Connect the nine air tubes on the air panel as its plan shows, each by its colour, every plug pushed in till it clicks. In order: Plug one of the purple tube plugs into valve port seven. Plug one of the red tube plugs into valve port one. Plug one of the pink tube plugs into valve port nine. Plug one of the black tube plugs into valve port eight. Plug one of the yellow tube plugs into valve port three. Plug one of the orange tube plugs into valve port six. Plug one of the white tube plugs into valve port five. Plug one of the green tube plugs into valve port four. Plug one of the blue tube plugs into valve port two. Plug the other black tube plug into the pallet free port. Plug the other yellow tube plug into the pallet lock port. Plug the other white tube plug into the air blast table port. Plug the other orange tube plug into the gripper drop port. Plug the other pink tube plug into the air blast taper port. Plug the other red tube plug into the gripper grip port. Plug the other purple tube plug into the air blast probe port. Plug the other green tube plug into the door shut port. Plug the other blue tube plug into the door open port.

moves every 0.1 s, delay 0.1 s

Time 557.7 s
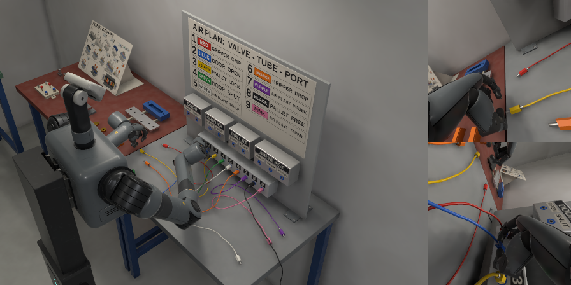C540 R491854658555571544451485586002t517533607i525557609m506545564r486543557e472816529 L409861686500600500458500409009t517472607i526436609m506456575r487460567e345829594

R503498500510498489500
R503500500506499493500
R503500501
R503499501501500498500
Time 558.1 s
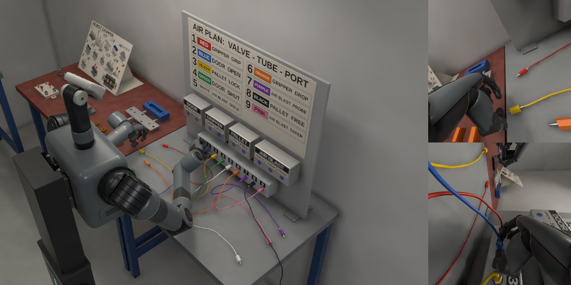C540 R491854658562558553446482583002t518532608i525557609m506545564r486543557e466820527 L409861686500600500458500409009t517472607i526436609m506456575r487460567e345829594

R503499500
R503499500
R503499500500500500500
Rt502512494
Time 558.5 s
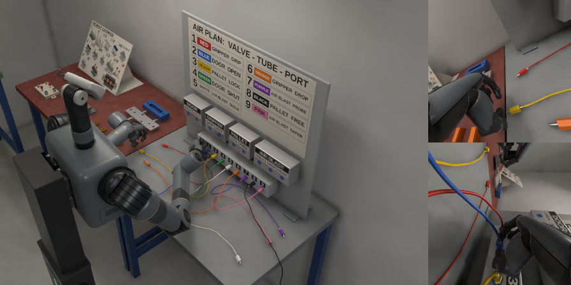C540 R491854659563557553446482582002t519532608i525557609m506545564r486543557e465820527 L409861686500600500458500409009t517472607i526436609m506456575r487460567e345829594

R503499500501500499500t503518491i499482488
R504499500502500498500t503520490i499481487
R505499500503500497500
R506499501502499497500
